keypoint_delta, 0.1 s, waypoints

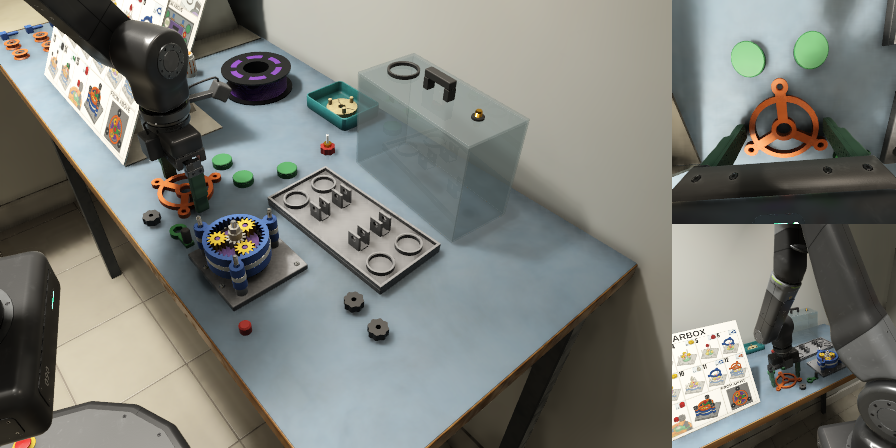R -248 554 690, 0 100 0, 63 0 -78, 100. Base. Camera 567, -1 68 73, 100 1 0

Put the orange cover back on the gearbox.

R501499499524499470474501533 B499500500
